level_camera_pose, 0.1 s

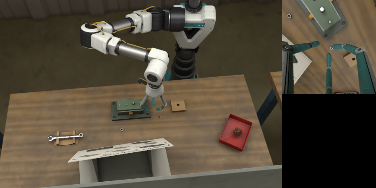R 41 1324 757, 0 100 0, 87 0 50, 36, tips 0 -38 200, 15 9 200, -16 9 200. Base. Camera 1423, -1 85 53, 100 2 0
R510831439500600500587500550036t500500500i500500500m500500500 B500500500

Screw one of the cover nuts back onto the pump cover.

R517839438500600500556500583028t500513500i499500500m501500500
